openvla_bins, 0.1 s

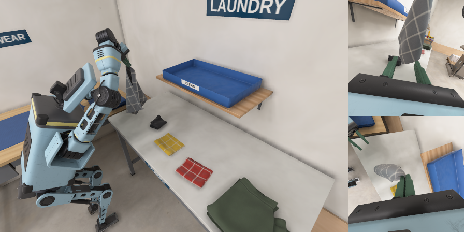R -277 -313 1033, 32 39 86, 70 -71 6, 2. L -440 -130 1315, 91 26 -32, -41 55 -72, 45. Base. Camera 860, -6 -80 -59

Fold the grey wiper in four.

128 128 128 128 128 128 6 128 128 128 128 128 128 105 128 128 128
